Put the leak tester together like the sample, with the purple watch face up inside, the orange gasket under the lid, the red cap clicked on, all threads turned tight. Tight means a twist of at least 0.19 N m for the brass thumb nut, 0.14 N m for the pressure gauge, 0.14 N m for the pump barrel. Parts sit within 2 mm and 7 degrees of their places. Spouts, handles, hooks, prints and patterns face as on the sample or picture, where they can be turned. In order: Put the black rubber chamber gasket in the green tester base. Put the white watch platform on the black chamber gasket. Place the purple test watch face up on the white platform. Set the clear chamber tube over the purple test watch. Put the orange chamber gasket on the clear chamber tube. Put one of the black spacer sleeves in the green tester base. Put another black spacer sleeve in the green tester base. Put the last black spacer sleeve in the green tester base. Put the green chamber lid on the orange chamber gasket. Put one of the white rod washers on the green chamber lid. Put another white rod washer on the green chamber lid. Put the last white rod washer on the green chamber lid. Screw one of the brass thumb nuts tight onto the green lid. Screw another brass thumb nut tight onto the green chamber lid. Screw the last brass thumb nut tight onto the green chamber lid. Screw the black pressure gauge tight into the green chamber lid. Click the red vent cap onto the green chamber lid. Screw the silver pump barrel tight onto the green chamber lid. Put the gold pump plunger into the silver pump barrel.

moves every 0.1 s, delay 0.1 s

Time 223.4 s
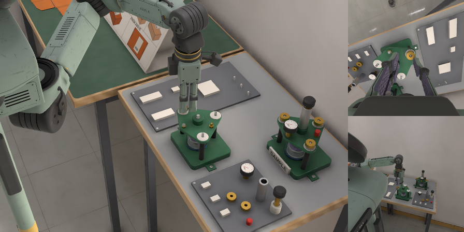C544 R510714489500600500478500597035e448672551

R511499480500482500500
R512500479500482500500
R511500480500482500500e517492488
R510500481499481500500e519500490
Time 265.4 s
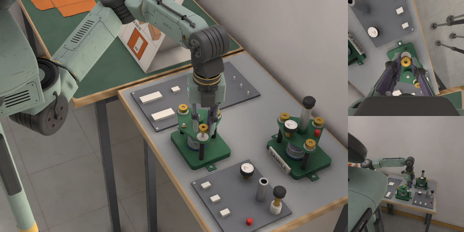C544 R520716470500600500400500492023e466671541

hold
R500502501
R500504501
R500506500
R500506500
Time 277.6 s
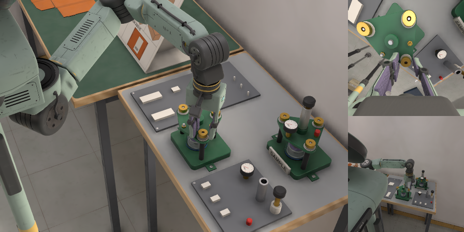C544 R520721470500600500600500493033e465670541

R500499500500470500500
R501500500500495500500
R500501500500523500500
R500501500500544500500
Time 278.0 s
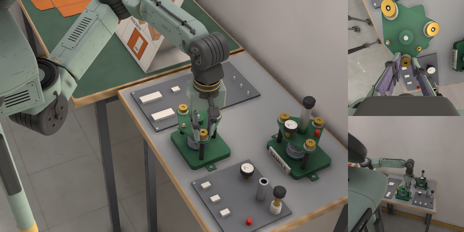C544 R520721470500600500600500505023e465669541

R500501500500553500500
R500501500499555500495e510523503
R500501500500555500500
R500501500500556500500e503508501
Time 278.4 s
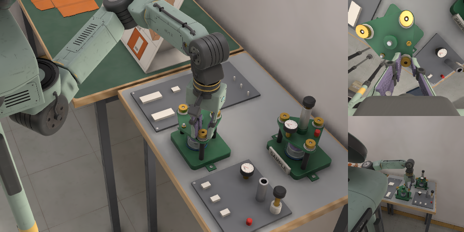C544 R520721470500600500580500440023e470679542

R500501500500554500500e501503500
R499501500500554500500e499498500
R499501500500554500500e500501500
R499501500500554500500e498497500
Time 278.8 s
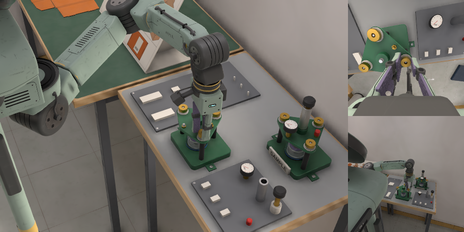C544 R520721470500600500500500400023e470679542

R499501501500554500500e501503500
R499501501500553500500e501502500
R499501501500554500500e501501499
R499501501500555500500e499499500
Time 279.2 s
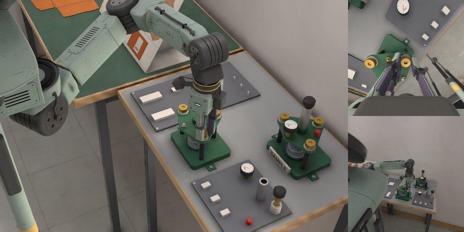C544 R520721470500600500428500431023e470680542

R500501501501554500500e500500500
R500501501501554500500e500499500
R500501501500554500500e500500500
R500501501500555500500e498499501
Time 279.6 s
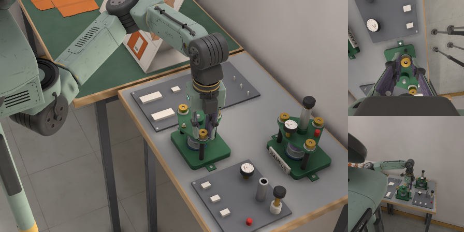C544 R520721470500600500400500495023e470680542

R500501501500554500500e500501500
R500501501500555500500e499499500
R501501501500554500500e500500500
R501501501500555500500e502504500
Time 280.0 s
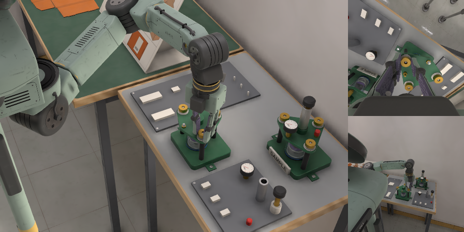C544 R520721470500600500435500576023e469679542

R501501501500555499500e500502501
R501501501500555499500e500501500
R501501501500554500500e499498500
R501501500500555500500e503506500
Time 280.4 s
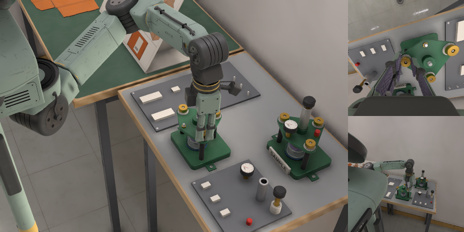C544 R520721470500600500511500599023e469680542

R501501500500554500500e507515500
R501501500500551499500
R501501500500532499500
R501501500500512500500
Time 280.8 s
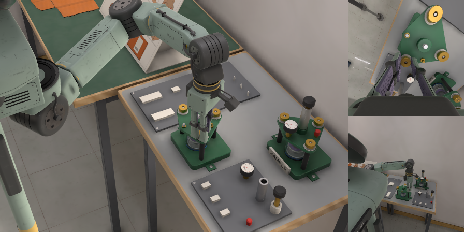C544 R520721470500600500570500571023e472686542

R501501500500502500500
hold
R501501500500499500510
Re499497500
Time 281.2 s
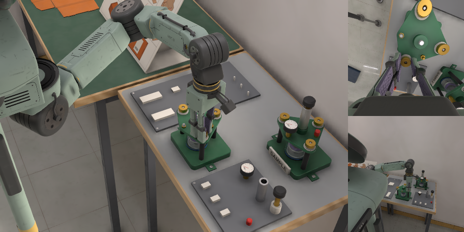C544 R520721470500600500572500569023e473687542

R500501500500494500500
R500500500500475500500
R500500500500456500500e492483501
R500499500500448500500
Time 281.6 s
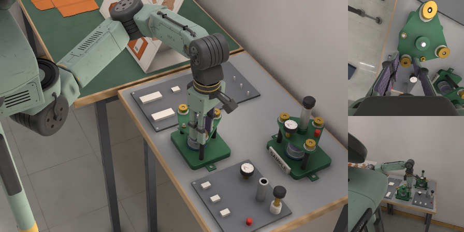C544 R520721470500600500552500586033e471682542

R499499500500447500500e490478499
R500500500500447500500
R500500500500447500500e489478498
R500500500500445500500e493485498
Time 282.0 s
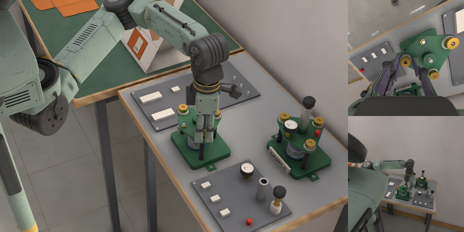C544 R520721470500600500465500594033e467673542

R499500500500446500500e496494500
R500500500500445500500e499500501
R500500500500445500500e499498500
R500500499500447500500e500499500
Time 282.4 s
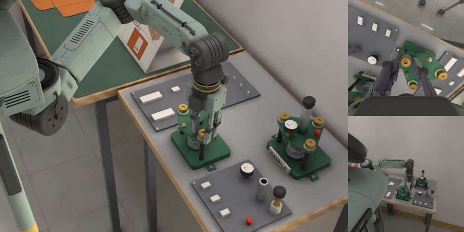C544 R520721470500600500408500538033e466671541

R499500500500446500500e499498500
R500500500500445500500e501504501
R500500500500445500500
R500500499500446500500e501501500
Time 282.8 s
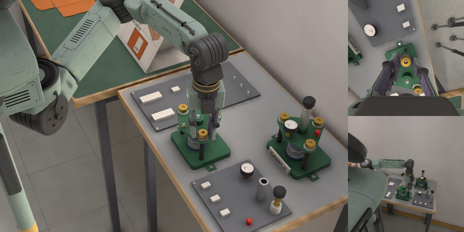C544 R520721470500600500405500468033e465671541

R500499500500446500500e501501500
R500500500500445500500e502503500
R500500500500445500500e500500500
R500500499500446500500e500500500
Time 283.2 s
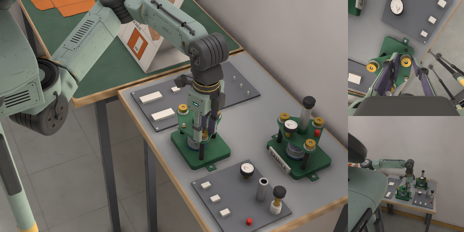C544 R520721470500600500467500405033e466671541

R501500500500446500500e502503500
R501500500500446500500e501501500
R500500500500447500500e499500501
R500500501500446500500e498497500
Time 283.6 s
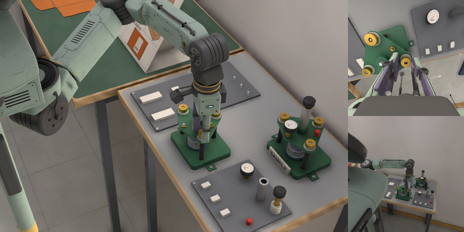C544 R520721470500600500537500407033e466672541

R500500501499446500500e498499501
R500500500500446500500e499498500
R500500500500446500500e502504501
R500500500500446500500
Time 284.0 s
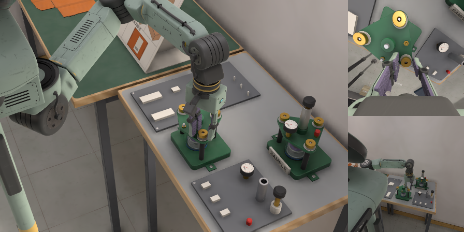C544 R520721470500600500593500462033e466671541

R500501500500449500486
R500500500500469500500
R500500500500495500500
R500500501500523500500
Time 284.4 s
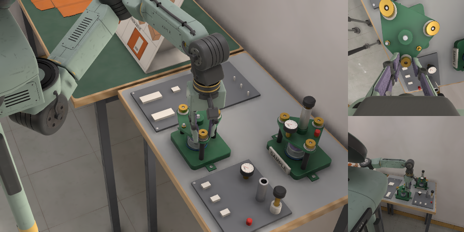C544 R520721470500600500599500517024e464668541

R500500500500544500500
R500500500500552500500
R500500500500554500495e509522503
R500500500500554500500
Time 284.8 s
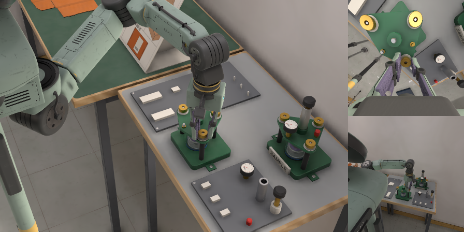C544 R520721470500600500585500448023e469678542

R500500500500554500500e502506501
R500500500500555500500e500500500
R500500500500553500500e498496500
R500500500500555500500e501502500
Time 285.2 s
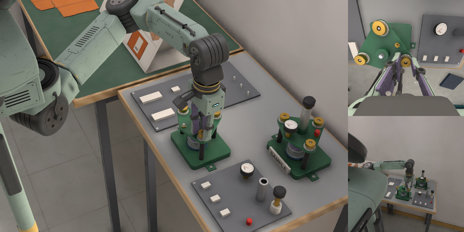C544 R520721470500600500531500405023e469679542

R499500500500555500500e499498500
R499500501500555500500e500501500
R499500501500554500500e500501500
R500500501500555500500e501502500
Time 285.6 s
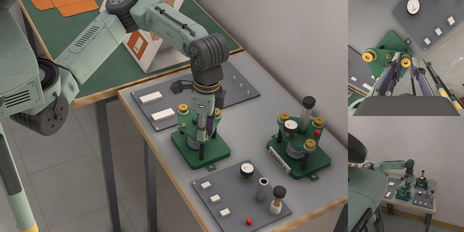C544 R520721470500600500443500418023e470680542

R500500501500554500500e499498500
R500500501500554500500e500500500
R500500501500554500500e499499500
R500500501500555500500e500500500
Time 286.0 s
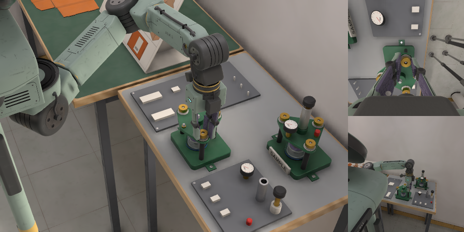C544 R520721470500600500403500475023e469680542

R500500501500555500500e499498500
R500500501500553500500e500500500
R500500501500554500500e502506501
R500500501500555499500e500501500
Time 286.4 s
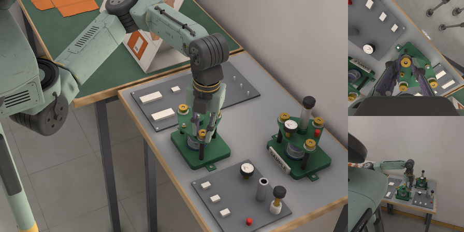C544 R520721470500600500415500553023e470680542

R500500501500554499500e499499500
R500500501500554500500e499498500
R501500501500554500500e500500500
R501501501500555500500e499498500
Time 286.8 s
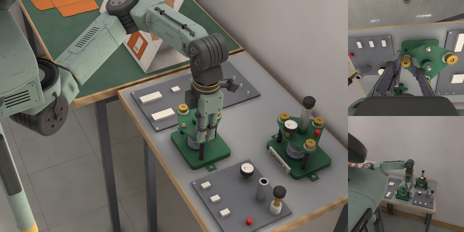C544 R520721470500600500480500598023e470680542

R501501501500555500500e502505500
R501501500500554500500
R501501500500551500500e509520500
R500501500500532499500
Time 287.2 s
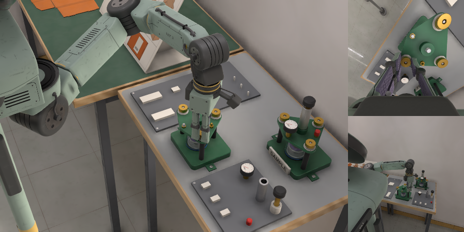C544 R520721470500600500558500582023e472685542

R500500500500511499500
R500500500500502500500
hold
R500500500500500500510
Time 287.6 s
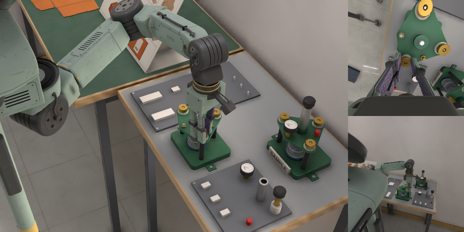C544 R520721470500600500572500570023e472686542

R500500500500499500500
R500500500500494500500
R500500500500477500500e496490500
R500500500500459500500
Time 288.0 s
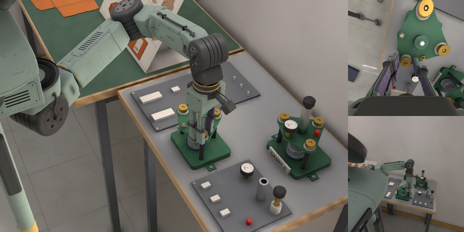C544 R520721470500600500561500579033e471684542

R500500501500450500500e491480500
R500500500500448500500
R500500500500447500500e490478498
R499500500500449500500
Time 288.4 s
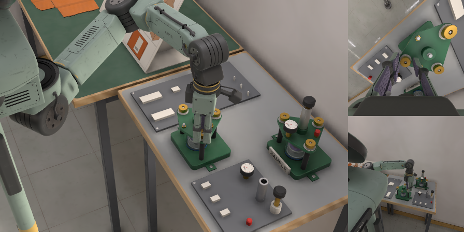C544 R520721470500600500498500600033e468676542

R499499501500449500500
R500500500499449500500e496493500
R501500500499448500500e498496500
R500500500500448500500e501501500
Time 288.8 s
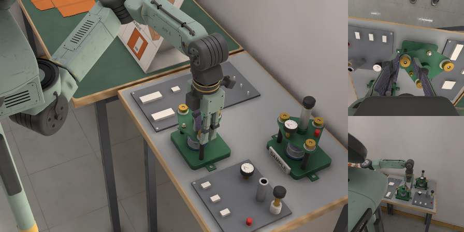C544 R520721470500600500422500563033e466671542

R499500500500448500500
R500500499500449500500e500500500
R500499500500448500500e501500499
R500500499500449500500e502502500
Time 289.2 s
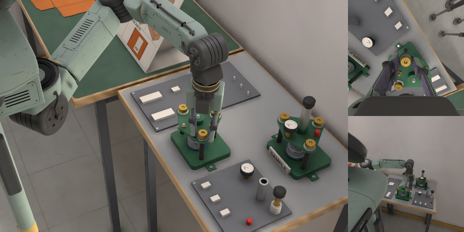C544 R520721470500600500400500491033e465671541

R500500500500448500500
R500500500500448500500e501502500
R500500500500448500500e503507501
R500500499499448500500e502503500
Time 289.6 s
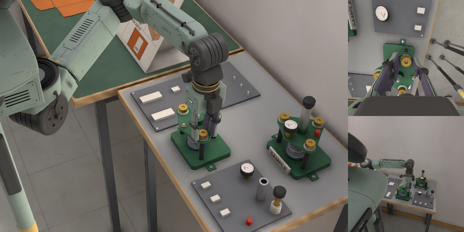C544 R520721470500600500429500430033e466672542

R500499500500449500500e500500500
R500500500500449500500e500499499
R501500500500448500500e501501500
R501500500500448500500e500498499
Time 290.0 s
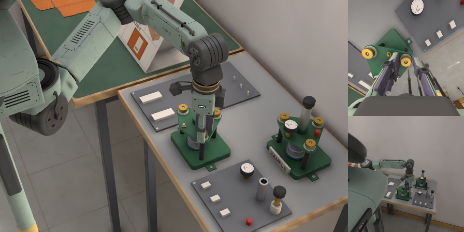C544 R520721470500600500497500400033e466672541

R500500500500448500500e500500500
R500500500500453500486e500501501
R500500500499470500500
R500500500500495500500
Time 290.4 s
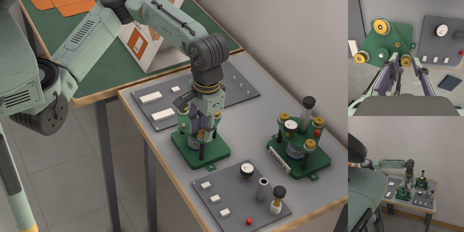C544 R520721470500600500564500423032e466672541

R500500500500521500500
R500500500500541500500
R500500500500551500500e509520502
R500500500500552500495
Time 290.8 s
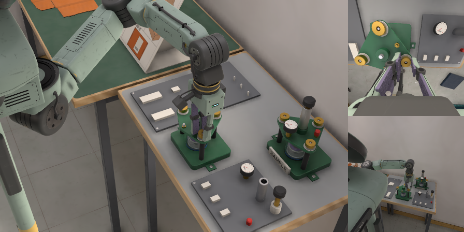C544 R520721470500600500520500402023e469678542

R500500500500551500500e502505500
R500500500500551500500e500500500
R500500500500551500500e498496500
R500500501500551500500e500501500
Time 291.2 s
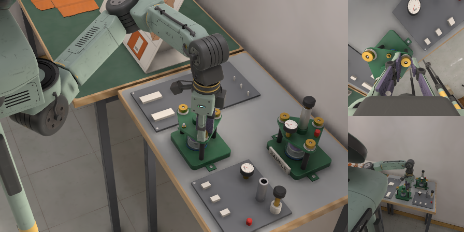C544 R520721470500600500455500411023e470679542

R499500501500552500500e499501501
R500500501500552500500e500500500
R500500501500551500500e499497500
R500500501500551500500e499499500
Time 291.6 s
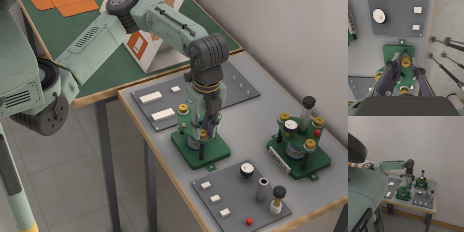C544 R520721470500600500405500468023e469680542

R500500501500552500500e501503500
R500500501500551500500e500500500
R500500501500551500500e500499500
R500500501500551500500e498496500
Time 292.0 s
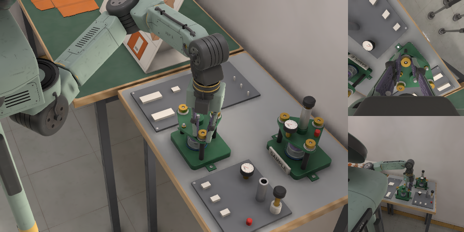C544 R520721470500600500410500544023e470680542

R500500501500552499500e501503500
R500500501500552499500e499500500
R500500501500551500500e501502500
R500500501500551500500e500500500
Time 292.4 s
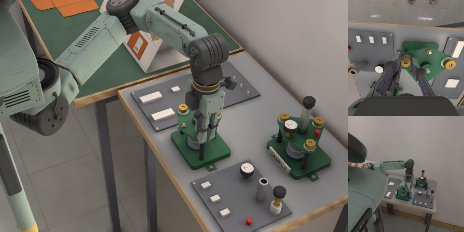C544 R520721470500600500466500594023e470680542

R500500501500552500500e500500500
R500500501500553500500e504509500
R501500501500553500500e507516500
R500500500500548500500
